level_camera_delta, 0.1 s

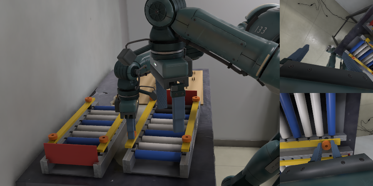R -55 488 965, 0 100 0, -8 0 -100, 28. L 44 280 630, 1 100 0, -19 0 98, 110. Base. Camera 590, -2 35 94, 100 6 0

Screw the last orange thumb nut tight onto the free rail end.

R501500500500557500494 L500500500
